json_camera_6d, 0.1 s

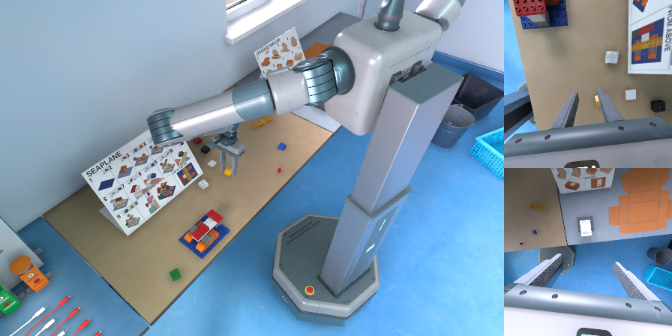R 509 -672 1449, 0 67 74, 81 -44 40, 128. L -100 10 1464, -4 71 70, -82 -42 39, 47. Base. Camera 1168, 0 -67 -74
{"right": {"position": [0.509, -0.672, 1.449], "rotation": [-0.593, -0.595, 0.542, 0.805, -0.437, 0.401], "gripper": 0.128}, "left": {"position": [-0.100, 0.010, 1.464], "rotation": [-0.572, 0.563, -0.596, -0.819, -0.424, 0.385], "gripper": 0.047}, "base": [0.000, 0.000, 0.000]}

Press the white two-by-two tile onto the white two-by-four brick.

{"right": {"position": [0.509, -0.672, 1.450], "rotation": [-0.593, -0.596, 0.542, 0.805, -0.437, 0.401], "gripper": 0.128}, "left": {"position": [-0.135, -0.034, 1.522], "rotation": [-0.550, 0.563, -0.617, -0.834, -0.412, 0.367], "gripper": 0.047}, "base": [0.000, 0.000, 0.000]}
